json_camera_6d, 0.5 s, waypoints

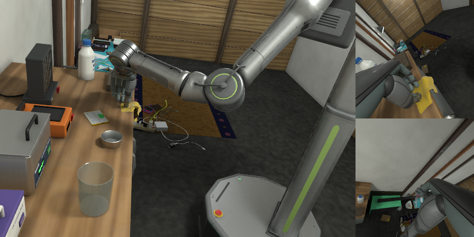R 113 -1037 1092, -17 85 50, -85 -38 36, 114, tips 18 -13 147, 25 124 148, 5 125 149, -15 125 145, -33 123 122. L -191 -64 1147, -18 85 50, 8 52 -85, 14, tips 18 -40 148, 25 -72 149, 4 -71 149, -15 -72 145, -32 -75 130. Camera 1365, 17 -85 -50
{"right": {"position": [0.113, -1.037, 1.092], "rotation": [-0.492, 0.365, -0.790, -0.855, -0.375, 0.359], "gripper": 0.114, "thumb": [0.018, -0.013, 0.147], "index": [0.025, 0.124, 0.148], "middle": [0.005, 0.125, 0.149], "ring": [-0.015, 0.125, 0.145], "little": [-0.033, 0.123, 0.122]}, "left": {"position": [-0.191, -0.064, 1.147], "rotation": [0.981, 0.111, 0.158, 0.079, 0.518, -0.852], "gripper": 0.014, "thumb": [0.018, -0.040, 0.148], "index": [0.025, -0.072, 0.149], "middle": [0.004, -0.071, 0.149], "ring": [-0.015, -0.072, 0.145], "little": [-0.032, -0.075, 0.130]}}

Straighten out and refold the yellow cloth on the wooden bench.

{"right": {"position": [0.112, -1.037, 1.092], "rotation": [-0.492, 0.365, -0.790, -0.855, -0.375, 0.359], "gripper": 0.114, "thumb": [0.018, -0.013, 0.147], "index": [0.025, 0.124, 0.148], "middle": [0.005, 0.125, 0.149], "ring": [-0.015, 0.125, 0.145], "little": [-0.033, 0.123, 0.122]}, "left": {"position": [-0.176, -0.058, 1.150], "rotation": [0.983, 0.095, 0.157, 0.087, 0.512, -0.855], "gripper": 0.017, "thumb": [0.018, -0.038, 0.148], "index": [0.025, -0.073, 0.149], "middle": [0.005, -0.072, 0.149], "ring": [-0.015, -0.072, 0.145], "little": [-0.032, -0.075, 0.130]}}
